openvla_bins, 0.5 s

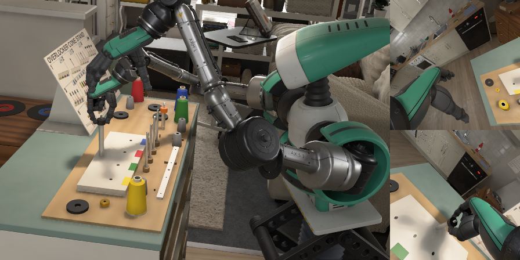R -280 -31 1456, -8 90 42, -99 -2 -15, 10, tips 14 28 125, 17 62 126, 7 45 69, -10 41 62, -22 40 56. L -161 -97 1057, -8 90 43, 99 1 17, 96, tips 15 12 123, 21 -106 124, 4 -106 125, -13 -107 122, -28 -104 102. Base. Camera 1627, 8 -90 -43

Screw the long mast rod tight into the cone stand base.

128 128 128 128 128 128 38 117 119 131 135 137 130 128 128 128 128 128 128 128 128 128 128 128 128 128 128 128 255 128 128 128 128 128 128 128 128 128 128 128 128 128 128 128 128 128 128
